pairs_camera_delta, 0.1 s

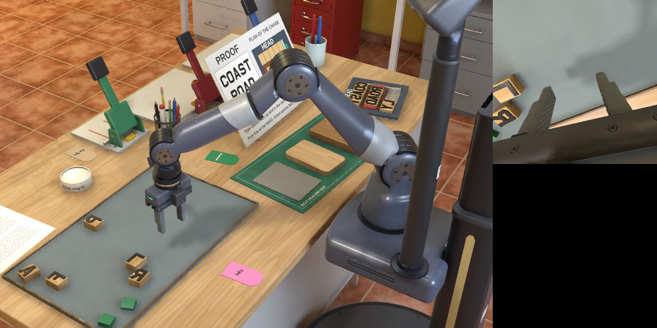R -186 143 1738, 1 82 58, 68 -43 60, 55. Base. Camera 1189, 0 -82 -57

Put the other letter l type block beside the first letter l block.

position x=-43 y=+29 z=-33 rotation rx=-0.5 ry=-3.9 rz=-2.2 | base forward=+0 left=+0 turn_left=+0.0
